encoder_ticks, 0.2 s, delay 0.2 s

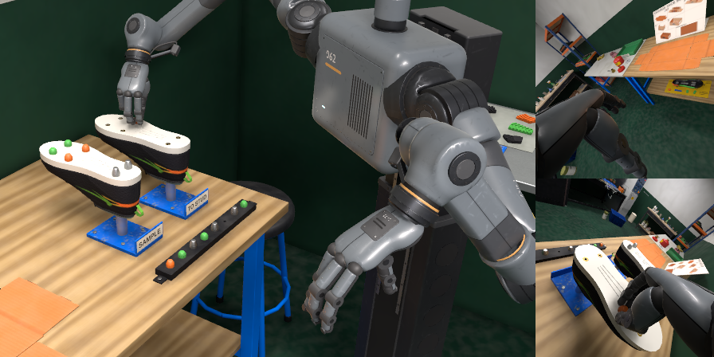R joints 64 114 -115 86 -11 55 64, 377 -551 195, -1 0 -100, 61 79 -1, 11, tips 16 32 123, 24 58 124, 6 60 125, -14 43 57. L joints -6 51 42 131 65 -102 10, 412 471 382, 0 0 -100, -100 0 0, 96, tips 17 13 122, 29 -106 123, 6 -107 125, -18 -107 121. Torso joints 745. Base. Camera 879 1078 978, -42 -77 -49, -89 45 5
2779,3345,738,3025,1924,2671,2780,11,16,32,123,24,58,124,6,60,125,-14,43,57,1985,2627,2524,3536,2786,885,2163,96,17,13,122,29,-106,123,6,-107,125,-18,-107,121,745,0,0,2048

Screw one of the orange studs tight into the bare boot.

2789,3248,759,2882,1826,2894,2582,18,16,29,123,25,62,124,6,64,125,-14,42,57,1983,2626,2524,3537,2785,886,2162,96,17,13,122,29,-106,123,6,-107,125,-18,-107,121,746,0,0,2048
